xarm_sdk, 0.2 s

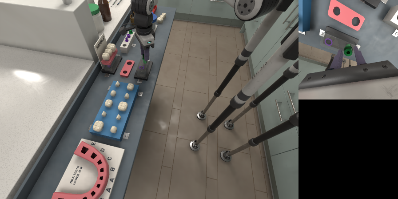R 606 164 934, 0 1 -100, 70 -71 0, 35. Base. Camera 378 669 1403, 21 -50 -84, -93 -37 -1
arm.set_servo_cartesian([606.2, 163.8, 934.0, -179.7, -0.2, 44.5])
arm.set_gripper_position(272)
base.move(0.0, 0.0, 0.0)

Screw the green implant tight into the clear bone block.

arm.set_servo_cartesian([606.1, 163.8, 934.0, -179.7, -0.2, 44.5])
arm.set_gripper_position(147)
